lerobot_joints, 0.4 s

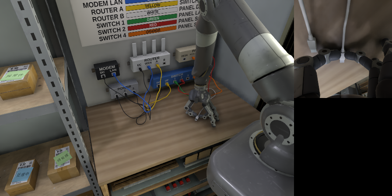R joints 11 53 -18 106 -143 -41 -62, 484 -207 9, -14 7 -99, -90 -43 10, 7, tips 0 -17 158, 30 100 174, 0 13 159, -30 94 176. Torso joints 883. Base. Camera 2 438 711, 68 -44 -59, -56 -82 -4
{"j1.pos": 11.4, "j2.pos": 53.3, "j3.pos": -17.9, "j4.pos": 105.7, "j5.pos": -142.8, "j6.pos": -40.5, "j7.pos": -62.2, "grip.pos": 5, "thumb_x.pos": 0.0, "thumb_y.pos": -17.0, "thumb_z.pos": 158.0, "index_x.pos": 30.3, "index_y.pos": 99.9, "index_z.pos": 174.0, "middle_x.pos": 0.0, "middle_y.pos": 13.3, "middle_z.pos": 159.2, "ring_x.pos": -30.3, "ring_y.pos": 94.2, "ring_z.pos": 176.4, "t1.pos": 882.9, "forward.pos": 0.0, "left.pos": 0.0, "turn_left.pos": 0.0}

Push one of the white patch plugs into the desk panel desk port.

{"j1.pos": 13.2, "j2.pos": 53.7, "j3.pos": -16.5, "j4.pos": 105.7, "j5.pos": -141.9, "j6.pos": -39.4, "j7.pos": -64.4, "grip.pos": 0, "thumb_x.pos": 0.0, "thumb_y.pos": -12.5, "thumb_z.pos": 155.0, "index_x.pos": 30.3, "index_y.pos": 91.4, "index_z.pos": 178.0, "middle_x.pos": 0.0, "middle_y.pos": 8.3, "middle_z.pos": 158.0, "ring_x.pos": -30.3, "ring_y.pos": 90.6, "ring_z.pos": 178.1, "t1.pos": 882.5, "forward.pos": 0.0, "left.pos": 0.0, "turn_left.pos": 0.0}
